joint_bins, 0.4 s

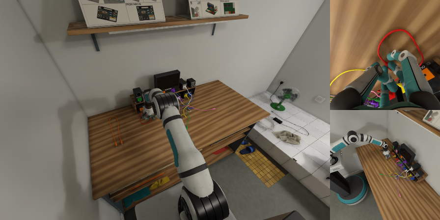R joints 3 62 63 -3 46 14, 779 -43 28, 14 -4 -99, 95 -27 15, 25, tips 0 28 99, 21 -7 146, 9 13 148, -11 14 148, -21 -7 147. Torso joints 683. Base. Camera 20 153 835, 67 -30 -68, -41 -91 0

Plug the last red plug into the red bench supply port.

130 133 116 134 124 93 17 128 128 128 128 128 128 128 128 128 128 128 128 128 128 128 128 128 128 128
